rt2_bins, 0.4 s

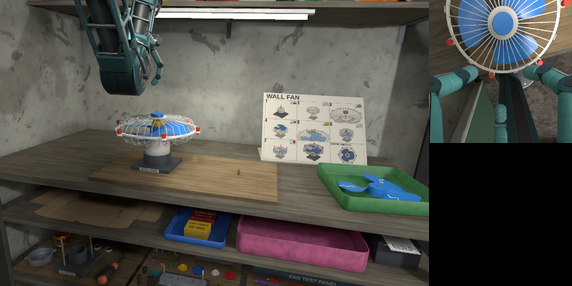R 289 349 315, -1 1 -100, -1 -100 -1, 70, tips 0 -43 152, 38 22 152, -38 22 152. Base. Camera 13 -514 370, 53 81 -27, 84 -54 5

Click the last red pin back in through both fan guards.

1 128 128 128 128 128 128 134 128 128 128 128 128 128 128 128 128 128 128 128
